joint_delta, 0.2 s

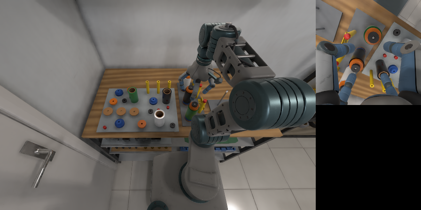R joints 9 -17 -22 122 1 81 -70, 443 -2 222, 0 0 -100, 24 97 -1, 90, tips 0 -52 158, 57 0 158, 0 57 158, -57 0 158. Torso joints 546. Base. Head 2 55. Camera 12 166 687, 57 2 -82, 3 -100 0

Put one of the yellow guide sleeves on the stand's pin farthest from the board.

R437518568468472463607479t500512500i488500500m500488500r512500500 B500500500
